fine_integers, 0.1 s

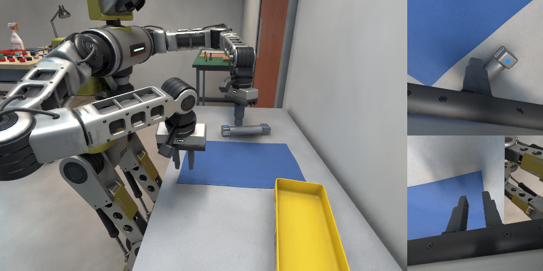R 307 -233 899, -3 31 -95, -100 -10 0, 24. L 435 21 926, 0 0 -100, -65 76 0, 0. Base. Camera 440 -784 1241, -14 90 -42, 99 16 2
30667,-23284,89857,-21555,19529,3432,2405,43490,2066,92574,10969,-29426,20,0,0,0,0

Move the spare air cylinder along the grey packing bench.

30663,-23306,89838,-21552,19530,3434,2405,43534,2260,92474,10712,-29520,19,3500,-15,-2,0
